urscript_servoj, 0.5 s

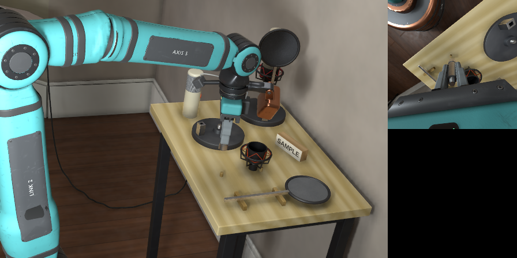R joints -22 -11 115 0 75 36, 503 175 115, 1 0 -100, 24 97 0, 17. Camera 50 -1130 944, 23 83 -51, 97 -20 12
servoj([-0.3788, -0.1916, 2.0142, -0.0052, 1.3128, 0.6198])
rq_move(215)

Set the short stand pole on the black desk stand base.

servoj([-0.5950, -0.0265, 1.8308, -0.0063, 1.3377, 0.7572])
rq_move(255)
